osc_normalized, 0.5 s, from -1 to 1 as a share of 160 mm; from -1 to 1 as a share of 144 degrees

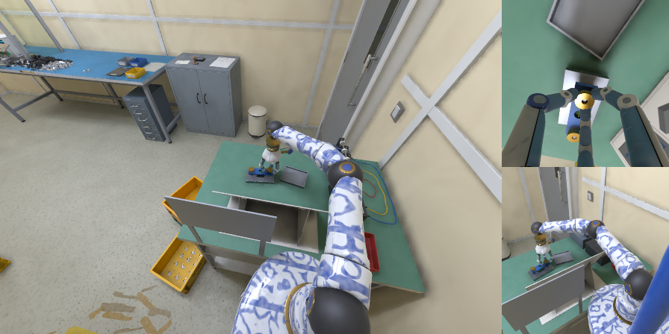R 620 187 72, 0 0 -100, -99 16 0, 23, tips 0 -20 146, 16 8 146, -17 10 146. Base. Head 11 49. Camera 16 167 767, 65 13 -75, 20 -98 0

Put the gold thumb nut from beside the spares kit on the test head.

[-0.001, 0.003, -0.001, -0.001, -0.001, -0.420, 0.89, 0.000, 0.000, 0.000, 0.000, 0.000, 0.000, 0.000, 0.000, 0.000, 0.000, 0.000, 0.000, 0.000, 0.000]
